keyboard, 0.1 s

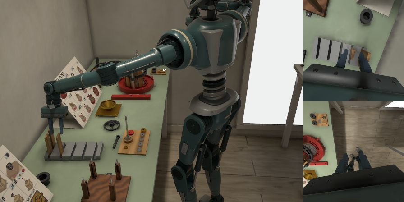R 262 643 1941, 1 100 1, 99 -1 14, 34. L -473 816 1136, -1 95 -31, -100 -1 2, 34. Base. Camera 973, -2 51 86, 100 4 0

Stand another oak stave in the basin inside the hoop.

L> f9
